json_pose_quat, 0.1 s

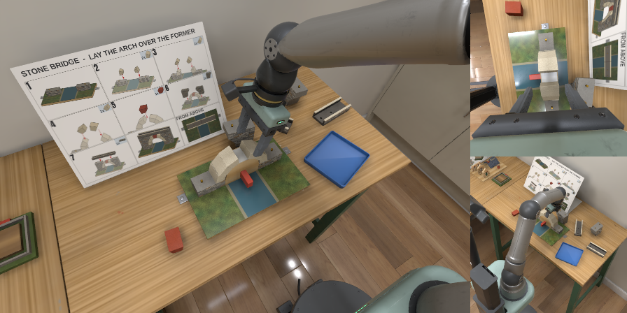R 542 168 138, 0 22 -97, 100 0 0, 66. Camera 247 386 598, 48 -29 -82, -48 -88 3
{"arm": {"position": [0.542, 0.168, 0.138], "rotation": [0.079, -0.701, -0.704, -0.081], "gripper": 0.066}}

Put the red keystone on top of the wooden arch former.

{"arm": {"position": [0.533, 0.192, 0.166], "rotation": [0.070, -0.709, -0.699, -0.065]}}
